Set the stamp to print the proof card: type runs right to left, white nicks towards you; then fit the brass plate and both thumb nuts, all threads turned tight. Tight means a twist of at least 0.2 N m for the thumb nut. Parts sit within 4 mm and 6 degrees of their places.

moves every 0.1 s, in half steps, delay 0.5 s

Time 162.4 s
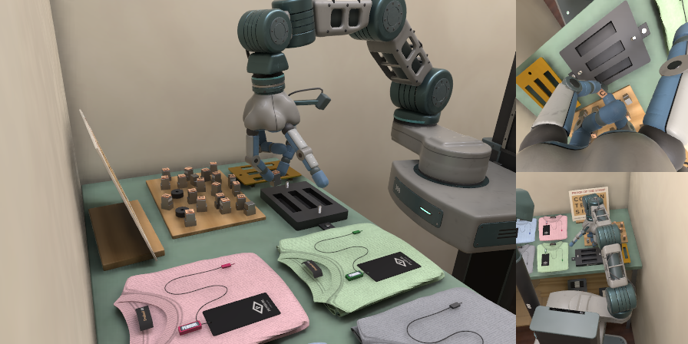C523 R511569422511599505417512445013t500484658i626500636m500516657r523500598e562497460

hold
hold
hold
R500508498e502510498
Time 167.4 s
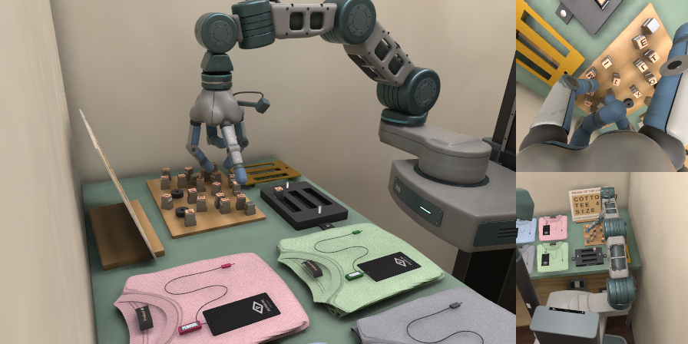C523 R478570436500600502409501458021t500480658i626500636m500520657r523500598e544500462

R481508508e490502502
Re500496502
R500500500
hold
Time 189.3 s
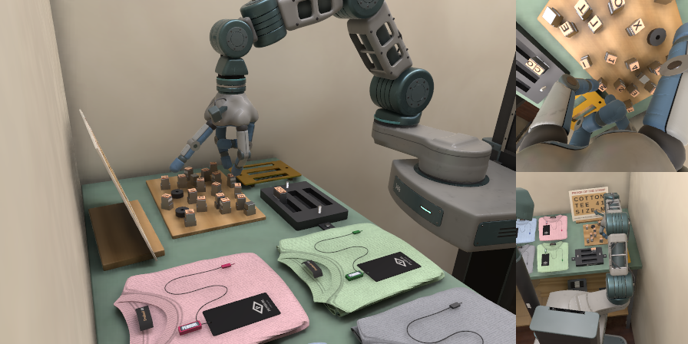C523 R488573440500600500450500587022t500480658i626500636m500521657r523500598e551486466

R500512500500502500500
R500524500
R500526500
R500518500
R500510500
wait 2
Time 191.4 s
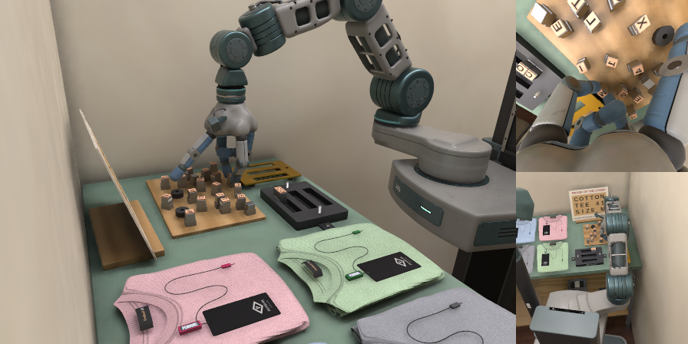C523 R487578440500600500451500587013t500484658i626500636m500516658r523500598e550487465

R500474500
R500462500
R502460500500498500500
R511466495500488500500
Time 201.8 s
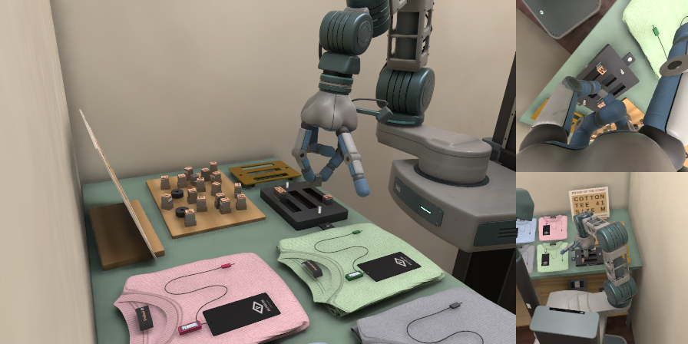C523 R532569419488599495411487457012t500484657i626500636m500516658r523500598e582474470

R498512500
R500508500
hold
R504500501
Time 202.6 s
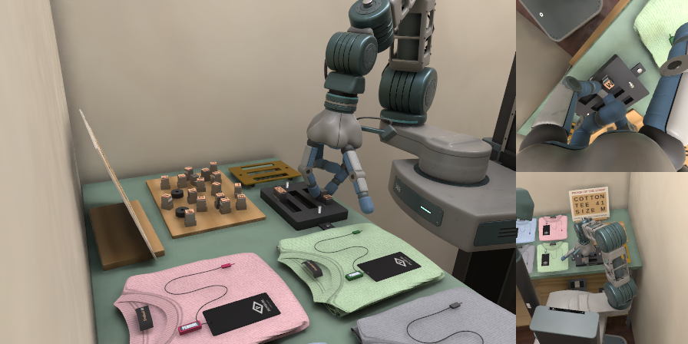C523 R535577419488599495410487457012t500484657i626500636m500516658r523500598e582474469

R495504497506500482500
R495506495504498481500
R497504495497498486500
R499502496496500491500
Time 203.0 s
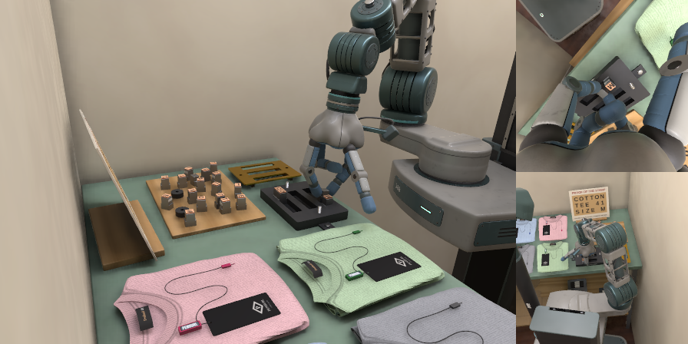C523 R535577420488599495410487457012t500484657i626500636m500516658r523500598e583474469

R497502497497502495500
R498502498
hold
hold
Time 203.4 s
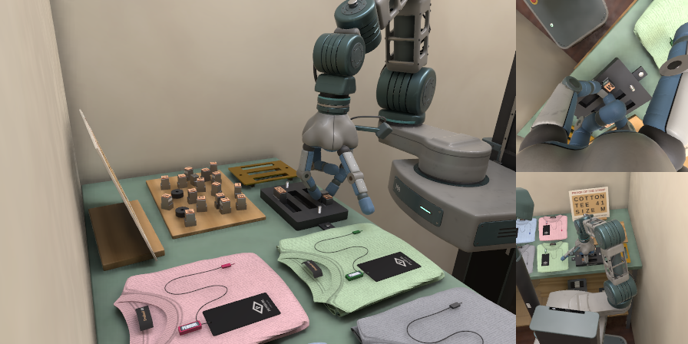C523 R535578419499600497410498456012t500484657i626500636m500516658r523500598e578476467

Rt500492500m500504500
Rt500489499m500506500
Rm500507500
Rt500497500m500503500
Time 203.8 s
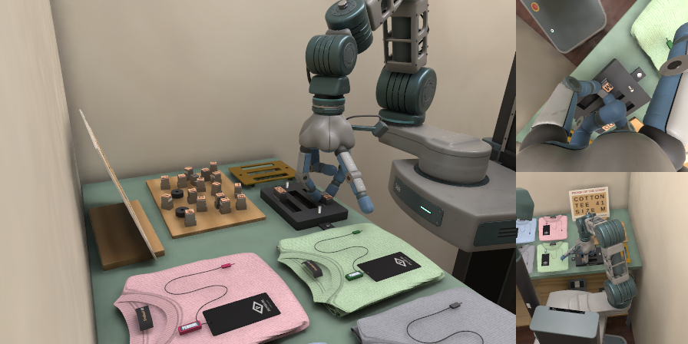C523 R535578419502600495410500457012t500484657i626500636m500516658r523500598e576476466

Rt500503501m500499500
Rt500505501m500498500
hold
Rt500503500
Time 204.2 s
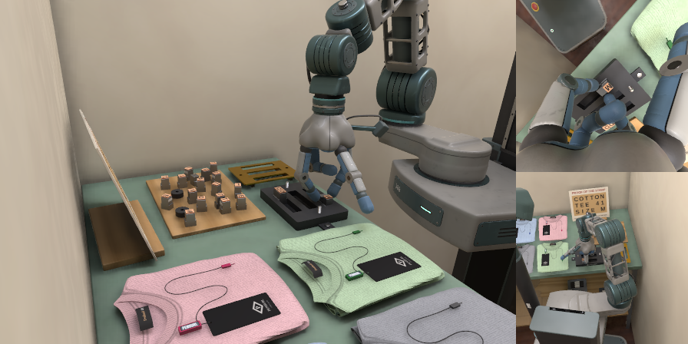C523 R535578419502600495410500457023t500477657i626500636m500519658r523500598e576476466

hold
hold
R500482500
R498466500500498500500
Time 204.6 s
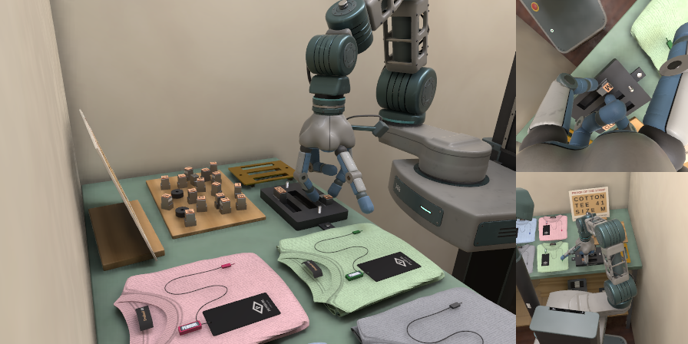C523 R535578419502600495410500457023t500478657i626500636m500520658r523500598e576476466

R489468505500496500500
R474480510500494500500
R447488522500488500500
R425490531502484502500
R404494540502482502500
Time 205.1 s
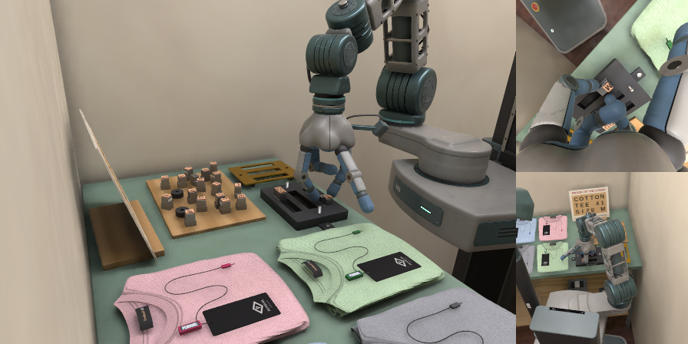C523 R535577419502600495410500457020t500480657i626500636m500520658r523500598e576476467

R391494543502482502500
R385496546500482502500
R385498546501482504500e436530496
R386500548503482503500e431534495
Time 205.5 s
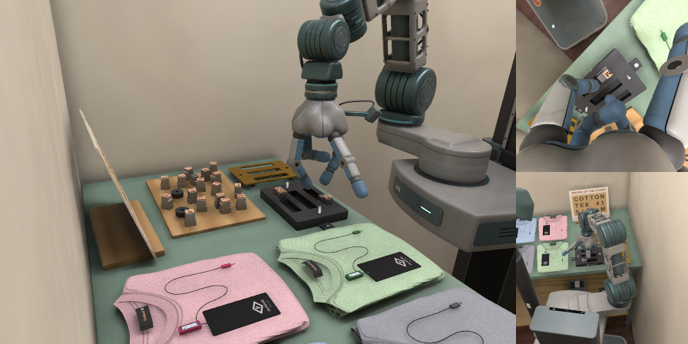C523 R529572421502600495412500452020t500480657i626500636m500520658r523500598e575476468

R386500548503482503500e427538496
R385502546503482503500e423540495
R389504545503482503500
R398506541503482503500
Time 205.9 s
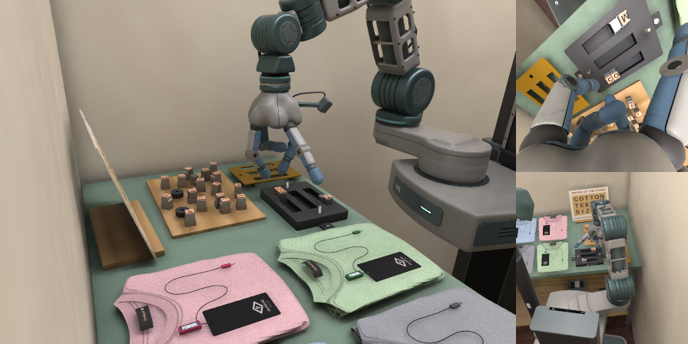C523 R507571430503600496419500441020t500480657i626500636m500520658r523500598e563479467

R411508534503482503500
R435510523503486503500
R460512513502490502500
R483508506500496502500
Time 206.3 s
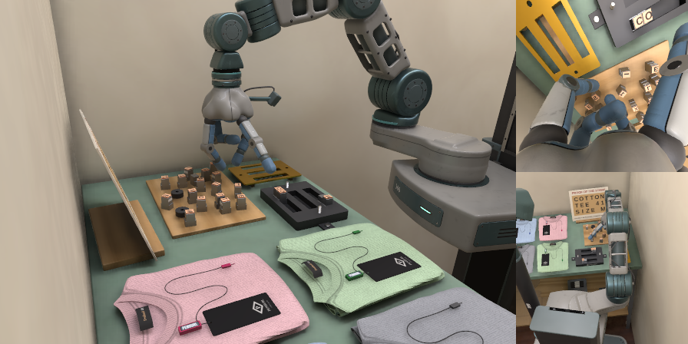C523 R483571440502600498428500431020t500480657i626500636m500520658r523500598e547487466

R494502501
hold
hold
hold
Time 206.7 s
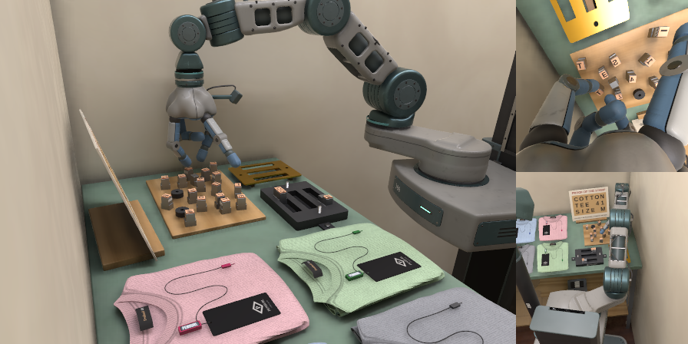C523 R465572448501600500437500422020t500480657i626500636m500520658r523500598e533496465

hold
hold
R500514498
R500526498500502500500
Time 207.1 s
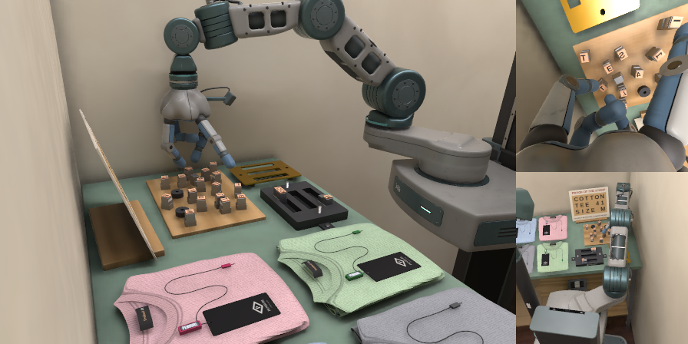C523 R462573449500600500439500421020t500480657i626500636m500520658r523500598e532497464

R500526498
R500518500
R500510500
R500504500
hold
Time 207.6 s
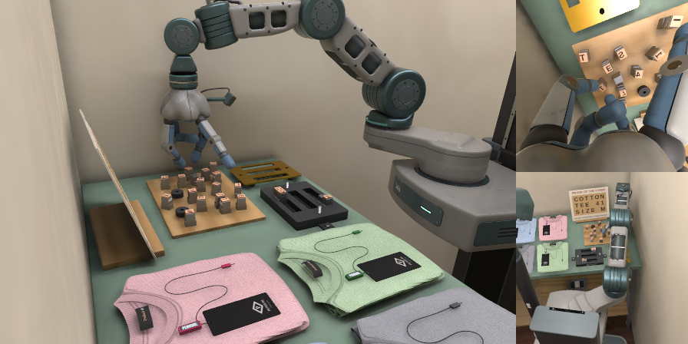C523 R462574449500600500439500421020t500480657i626500636m500520658r523500598e532497464

hold
Rt500504500m500496500
hold
hold
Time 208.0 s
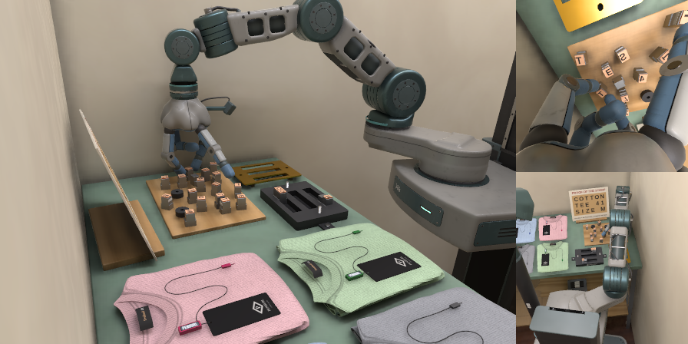C523 R462578448500600500438500422020t500480657i626500636m500520658r523500598e531498464

hold
Rt500501500m500498499
Rt500502500m500497499
Rm500496499
Rt500503499m500495498
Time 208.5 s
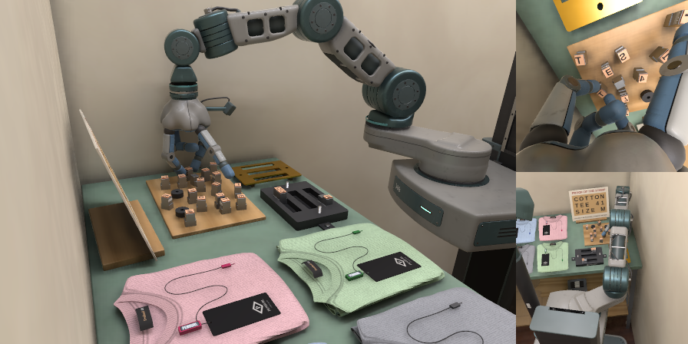C523 R462578448500600500438500422016t500483657i626500636m500518658r523500598e531498464

hold
Rt500503498m500495497
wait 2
R500488500
R500474500
R500462500
R502458500500498500500
R509466494502484500500
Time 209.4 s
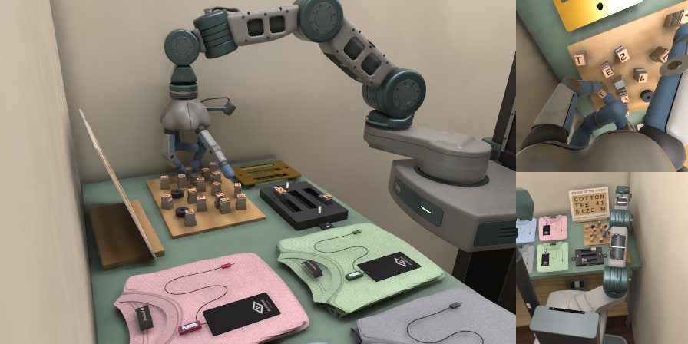C523 R462578448500600500438500422012t500484657i626500636m500516657r523500598e531498464

R520480487502462498500e514496497
R538488477501432496500
R555490469499408496500
R571492458499396494500
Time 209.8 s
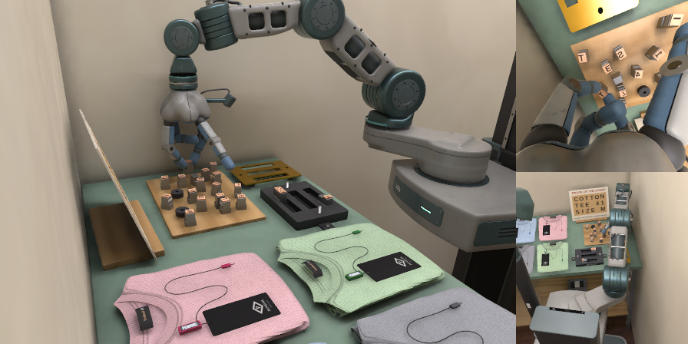C523 R462573448500600500438500422012t500484657i626500636m500516657r523500598e531497464

R579494452498392492500
R583498451498392492500
R583498451498392492500e549484491
R583498451496394491500
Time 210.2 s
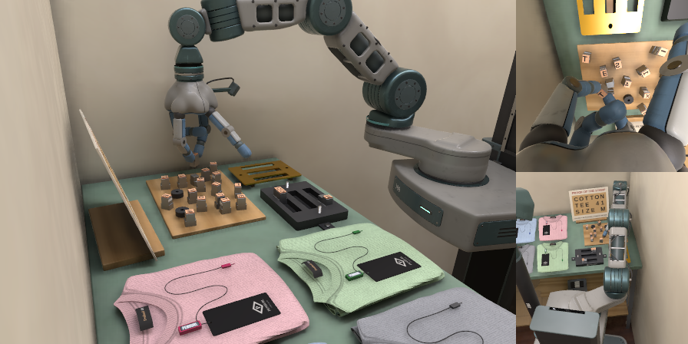C523 R468568445502600501470501405012t500484657i626500636m500516657r523500598e535495463

R583500451494394491500
R583504451494394491500
R583504451493392489500
R574504455493392489500
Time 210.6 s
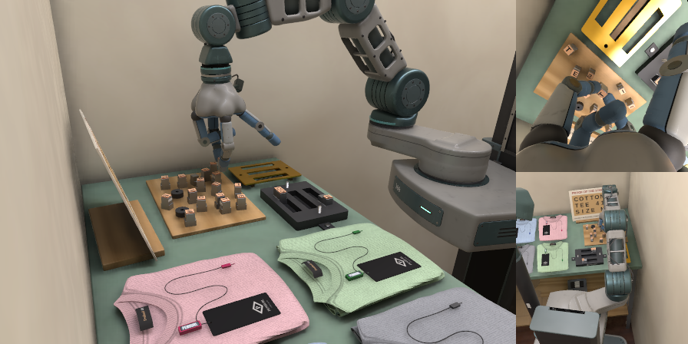C523 R485568435505600502546500411012t500484657i626500636m500516657r523500598e545489462

R563506461492398490500
R545510474492420492500
R529512483494448493500e507504496
R513508493497474497500e501510496
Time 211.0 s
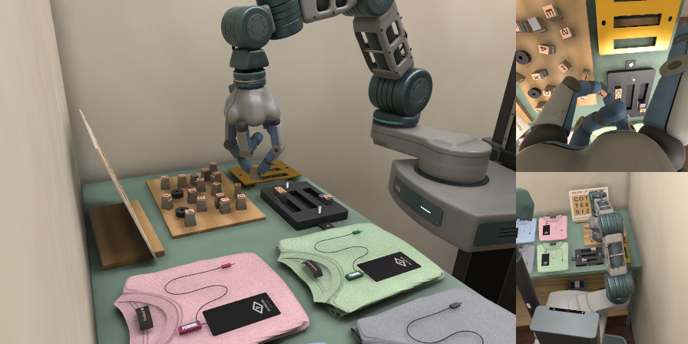C523 R502568425508600504595494469012t500484657i626500636m500516657r523500598e555485460

R503504497500492498500
hold
hold
hold
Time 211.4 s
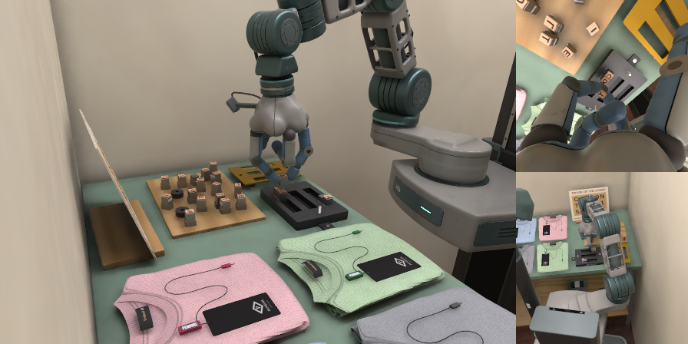C523 R514570417511599506593488534012t500484657i626500636m500516657r523500598e560483458

R500498502
hold
hold
hold
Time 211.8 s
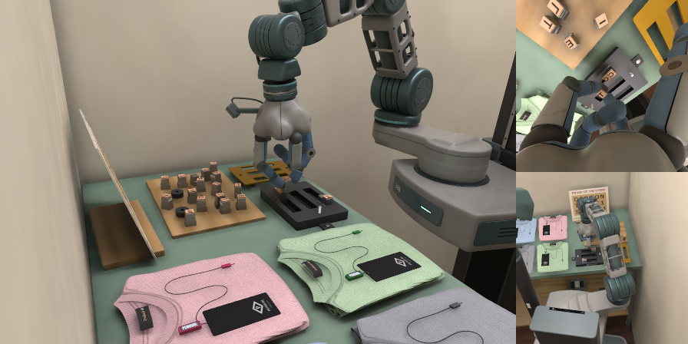C523 R515571417512599506590487541012t500484657i626500636m500516657r523500598e560484457

R500508500
R500518500
R500522500
R500520500
R500516500
R500510500
R500506500
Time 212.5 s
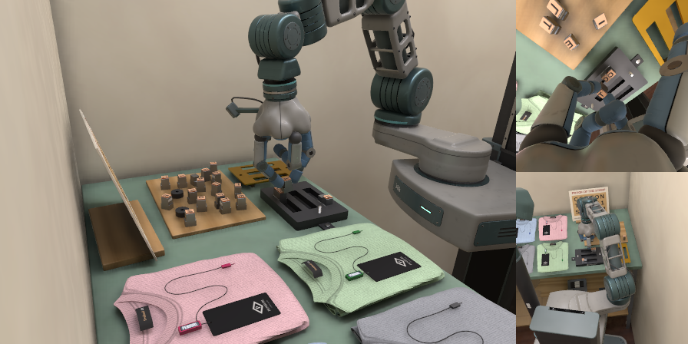C523 R516571417512599506591487540012t500484657i626500636m500516657r523500598e560484457

hold
R496500499
R493500497
R493500497
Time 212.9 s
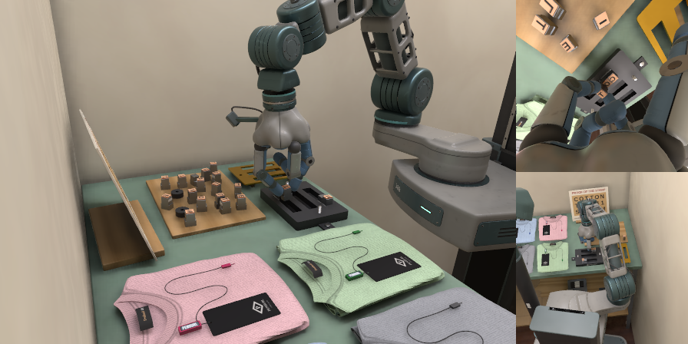C523 R515575417512599506591487540012t500484657i626500636m500516657r523500598e559485457

R498500498498500502500
R502502502494500510500
R507504505492500518500
R507506505498500519500
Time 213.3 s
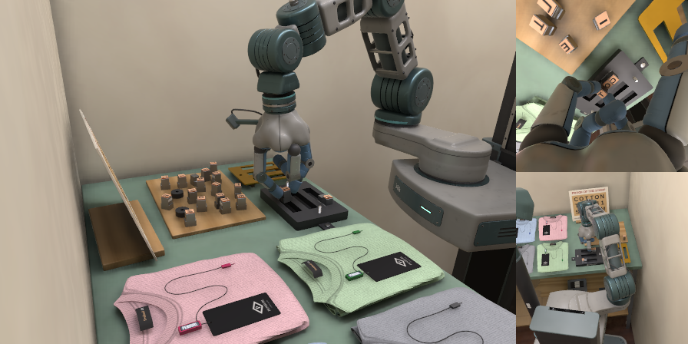C523 R515576417512599506591487540012t500484657i626500636m500516657r523500598e559485456

R505508503503498514500
R502510502504498509500
R503508503503500505500
R501504504503500503500
